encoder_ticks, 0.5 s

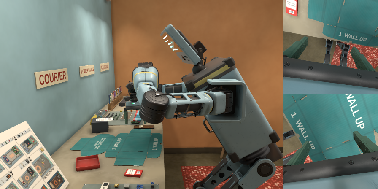R joints 109 28 -72 103 88 -88 -3, 491 -48 114, 0 30 -96, 97 -23 -7, 110. L joints 121 39 -65 121 105 -112 85, 401 161 223, 0 0 -100, 0 -100 0, 110. Torso joints 362. Base. Camera 292 1267 494, 12 -98 -16, -99 -11 -4
3284,2371,1229,3225,3050,1048,2012,110,3428,2491,1313,3425,3241,777,3017,110,362,0,0,2048

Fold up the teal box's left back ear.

3249,2335,1214,3198,3011,1099,1862,110,3428,2491,1313,3425,3241,778,3017,110,362,0,0,2048
